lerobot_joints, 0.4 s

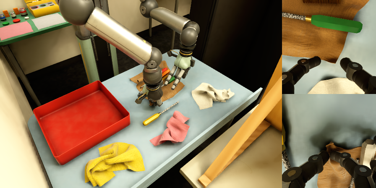R joints 66 6 -116 55 -50 10 -44, 490 -17 21, -17 20 -96, -98 -14 15, 0, tips 0 -8 145, 23 77 146, 0 8 148, -23 77 146. L joints 7 -3 7 85 -63 -92 -24, 470 182 56, 0 -3 -100, -17 98 -3, 31, tips 0 28 145, 23 -100 132, 0 -21 146, -23 -103 129. Torso joints 915. Base. Camera 974 -440 714, -58 41 -70, 60 80 -2
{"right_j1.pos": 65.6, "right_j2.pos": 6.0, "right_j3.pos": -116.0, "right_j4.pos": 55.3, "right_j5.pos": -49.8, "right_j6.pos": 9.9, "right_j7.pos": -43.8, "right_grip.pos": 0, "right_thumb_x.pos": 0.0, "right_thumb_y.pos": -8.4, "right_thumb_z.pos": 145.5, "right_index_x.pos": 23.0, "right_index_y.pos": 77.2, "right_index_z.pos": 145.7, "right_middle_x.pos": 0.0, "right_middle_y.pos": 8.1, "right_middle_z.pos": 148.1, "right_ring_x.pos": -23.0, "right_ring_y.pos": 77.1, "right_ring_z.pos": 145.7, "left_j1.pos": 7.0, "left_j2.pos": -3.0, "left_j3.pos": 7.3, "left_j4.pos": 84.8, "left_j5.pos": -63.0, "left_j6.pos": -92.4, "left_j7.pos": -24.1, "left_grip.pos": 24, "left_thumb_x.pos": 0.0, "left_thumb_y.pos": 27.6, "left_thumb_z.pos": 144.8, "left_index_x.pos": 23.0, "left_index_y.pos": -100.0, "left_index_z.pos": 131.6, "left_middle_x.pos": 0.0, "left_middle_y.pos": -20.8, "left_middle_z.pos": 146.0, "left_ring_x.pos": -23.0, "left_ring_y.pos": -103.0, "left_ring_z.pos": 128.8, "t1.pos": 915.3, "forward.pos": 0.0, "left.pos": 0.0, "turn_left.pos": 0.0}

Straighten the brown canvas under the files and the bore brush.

{"right_j1.pos": 65.6, "right_j2.pos": 6.0, "right_j3.pos": -116.0, "right_j4.pos": 55.3, "right_j5.pos": -49.8, "right_j6.pos": 9.9, "right_j7.pos": -43.8, "right_grip.pos": 0, "right_thumb_x.pos": 0.0, "right_thumb_y.pos": 9.5, "right_thumb_z.pos": 136.5, "right_index_x.pos": 23.0, "right_index_y.pos": 77.3, "right_index_z.pos": 144.7, "right_middle_x.pos": 0.0, "right_middle_y.pos": -21.9, "right_middle_z.pos": 131.1, "right_ring_x.pos": -23.0, "right_ring_y.pos": 77.0, "right_ring_z.pos": 145.8, "left_j1.pos": 7.4, "left_j2.pos": -1.8, "left_j3.pos": 5.3, "left_j4.pos": 83.6, "left_j5.pos": -66.8, "left_j6.pos": -91.2, "left_j7.pos": -28.6, "left_grip.pos": 24, "left_thumb_x.pos": 0.0, "left_thumb_y.pos": 25.8, "left_thumb_z.pos": 144.7, "left_index_x.pos": 23.0, "left_index_y.pos": -103.3, "left_index_z.pos": 128.8, "left_middle_x.pos": 0.0, "left_middle_y.pos": -23.7, "left_middle_z.pos": 146.2, "left_ring_x.pos": -23.0, "left_ring_y.pos": -101.9, "left_ring_z.pos": 129.3, "t1.pos": 915.2, "forward.pos": 0.0, "left.pos": 0.1, "turn_left.pos": 0.0}
